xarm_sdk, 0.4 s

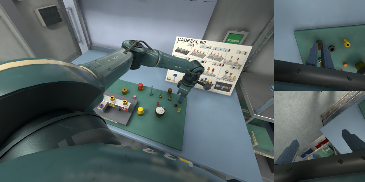R 358 -214 330, 0 0 -100, 0 100 0, 110. L 573 205 46, 0 1 -100, -99 -14 0, 11. Base. Head 47 46. Camera 84 59 560, 47 51 -72, 73 -68 0
right.set_servo_cartesian([357.6, -213.7, 330.1, 180.0, 0.0, 180.0])
right.set_gripper_position(850)
left.set_servo_cartesian([572.7, 204.8, 45.7, 179.9, 0.5, -81.9])
left.set_gripper_position(81)
base.move(0.0, 0.0, 0.0)
head.move(47.2, 45.8)

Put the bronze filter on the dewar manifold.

left.set_servo_cartesian([551.2, 226.1, 87.7, 179.9, 0.5, -81.9])
left.set_gripper_position(51)
base.move(0.1, 0.0, 0.0)
